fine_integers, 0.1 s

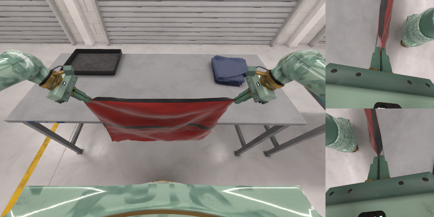R 447 -320 1074, 14 34 -93, 99 0 15, 3. L 452 323 1075, 13 -43 -90, -99 5 -16, 2. Base. Head 0 54. Camera 103 0 1493, 58 0 -81, 0 -100 0
44697,-31991,107384,-20601,-21139,-5218,264,45179,32266,107471,19474,-21174,6081,196,0,0,0,-9,9480

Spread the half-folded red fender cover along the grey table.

47319,-31992,105637,-20630,-21233,-5412,0,47802,32265,105724,19490,-21274,6270,30,0,1,1,11,9480
